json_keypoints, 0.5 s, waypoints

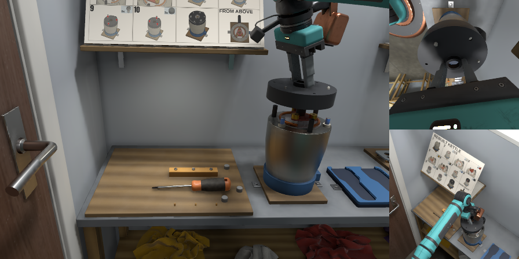R 459 97 302, 17 -29 -94, 86 51 0, 36. Base. Camera -226 185 451, 89 22 -41, 25 -97 3
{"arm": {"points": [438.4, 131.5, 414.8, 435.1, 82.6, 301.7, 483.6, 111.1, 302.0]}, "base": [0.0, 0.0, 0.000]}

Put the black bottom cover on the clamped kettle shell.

{"arm": {"points": [453.7, 121.7, 399.9, 451.7, 74.4, 287.0, 493.7, 96.7, 287.0]}}
